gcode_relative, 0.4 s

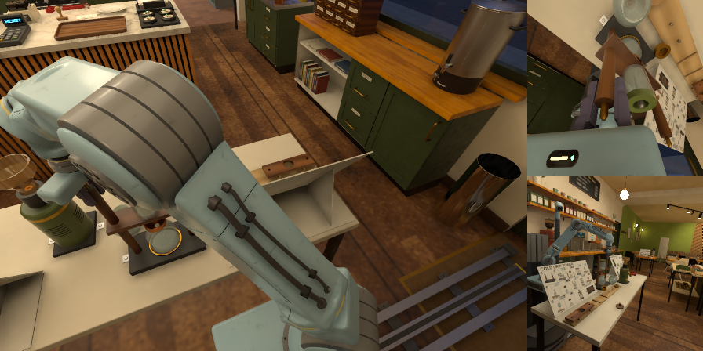R 464 354 272, 0 0 -100, 84 -54 0, 21. Base. Camera 13 154 696, 62 -26 -74, -38 -92 0

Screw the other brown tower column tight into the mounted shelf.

G91 G1 X-0.5 Y0.4 Z0.0 A0.1 B-0.1 C-0.7 S32.4
